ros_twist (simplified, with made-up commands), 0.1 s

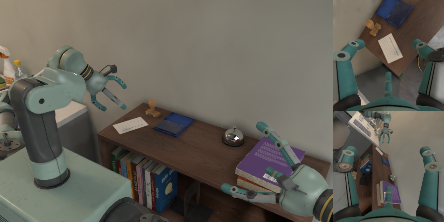R 286 -316 265, 35 93 -7, 90 -31 32, 142, tips 0 -82 147, 71 41 147, -71 41 147. L 515 289 137, 52 -32 -79, -45 -89 7, 115, tips 0 65 147, 56 -33 147, -56 -33 147. Camera -229 -449 689, 71 49 -51, 56 -83 -2

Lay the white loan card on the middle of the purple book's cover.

right_twist: {linear: {x: 0.000, y: 0.000, z: 0.000}, angular: {x: 0.00, y: 0.00, z: 0.00}}
right_gripper: {position: 0.142}
right_thumb: {thumb_x: 0.000, thumb_y: 0.000, thumb_z: 0.000}
right_index: {index_x: 0.000, index_y: 0.000, index_z: 0.000}
right_middle: {middle_x: 0.000, middle_y: 0.000, middle_z: 0.000}
left_twist: {linear: {x: 0.031, y: -0.003, z: -0.036}, angular: {x: 0.39, y: 0.23, z: 0.11}}
left_gripper: {position: 0.115}
left_thumb: {thumb_x: 0.000, thumb_y: 0.000, thumb_z: 0.000}
left_index: {index_x: 0.000, index_y: 0.000, index_z: 0.000}
left_middle: {middle_x: 0.000, middle_y: 0.000, middle_z: 0.000}
